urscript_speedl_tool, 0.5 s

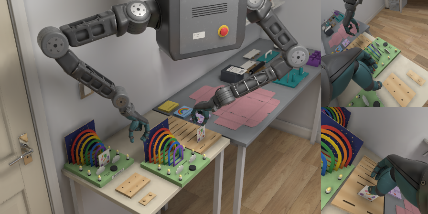R 162 1098 1740, -11 99 8, -77 -14 63, 26, tips 15 26 124, 23 67 125, 6 67 125, -10 40 66. L -125 1022 1492, -15 97 -20, -80 -24 -55, 40, tips 15 -19 124, 24 -74 125, 6 -74 125, -10 -40 66. Base. Camera 1244, -1 50 87, 100 3 0

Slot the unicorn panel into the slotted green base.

speedl(in_tool([-0.052, -0.003, 0.058, 0.00, 0.01, -0.03]), a=5) # right
rq_move(186) # right
set_thumb([0.000, 0.000, 0.000]) # right
set_index([0.000, 0.000, 0.000]) # right
set_middle([0.000, 0.000, 0.000]) # right
set_ring([0.000, 0.000, 0.000]) # right
speedl(in_tool([0.000, 0.000, 0.000, 0.00, 0.00, 0.00]), a=5) # left
rq_move(149) # left
set_thumb([0.000, 0.000, 0.000]) # left
set_index([0.000, 0.000, 0.000]) # left
set_middle([0.000, 0.000, 0.000]) # left
set_ring([0.000, 0.000, 0.000]) # left
set_base([0.000, 0.000, 0.000])
